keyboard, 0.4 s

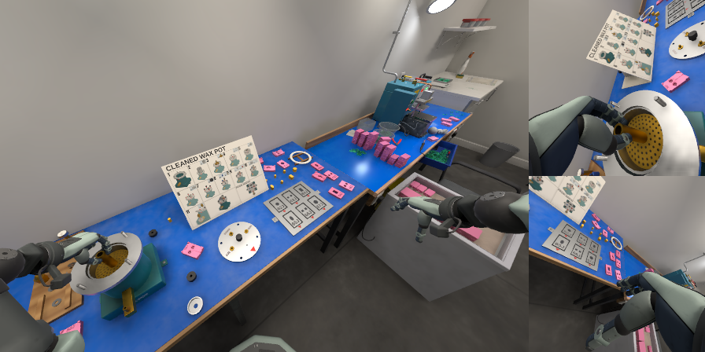R 395 426 276, 1 100 -1, -8 1 100, 81, tips 13 -10 103, 18 89 104, 3 90 105, -11 90 102. L -458 500 217, -1 100 3, -7 3 -100, 13, tips 12 -25 104, 20 -48 105, 5 -52 106, -9 -36 47. Base. Camera 1502, 0 67 74, 100 0 0

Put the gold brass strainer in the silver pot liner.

L> f41 x13
